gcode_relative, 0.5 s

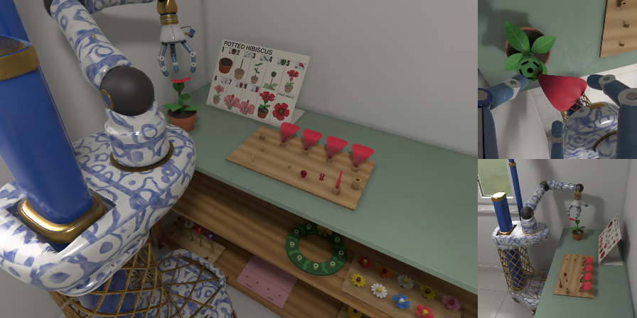R 434 202 260, -15 -23 -96, -59 -76 27, 89, tips 0 -53 146, 45 26 147, -46 26 147. Camera -336 -548 669, 67 43 -61, 54 -84 0

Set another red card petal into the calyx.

G91 G1 X0.1 Y-0.5 Z17.6 A0.0 B0.0 C0.0 S89.8
